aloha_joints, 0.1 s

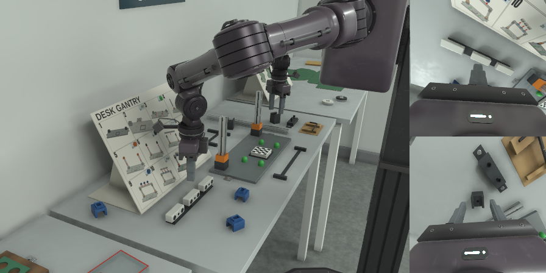R joints 91 74 -125 95 -56 -3 -125, 399 -434 843, 0 0 -100, -83 56 0, 56. L joints 77 69 -102 107 -68 -11 147, 396 326 873, 0 0 -100, 34 -94 0, 0. Torso joints 797. Base. Camera -75 1174 1399, 42 -82 -39, -89 -46 2
[1.341, 1.205, -1.781, 1.874, -1.183, -0.198, 2.559, 0.00, 1.592, 1.285, -2.187, 1.663, -0.973, -0.052, -2.183, 0.51, 0.797, 0.000, 0.000, 0.000]

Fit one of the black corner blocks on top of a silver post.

[1.341, 1.205, -1.781, 1.874, -1.183, -0.198, 2.559, 0.00, 1.574, 1.273, -2.189, 1.651, -0.954, -0.052, -2.177, 0.51, 0.797, 0.000, 0.000, 0.000]
